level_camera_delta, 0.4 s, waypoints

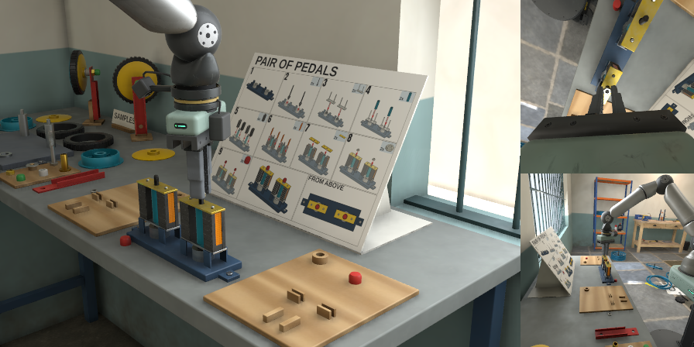R -92 312 915, 0 100 0, 31 0 95, 13. Camera 1196, 0 30 95, 100 1 0

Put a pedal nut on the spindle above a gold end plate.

R500508500500500500487
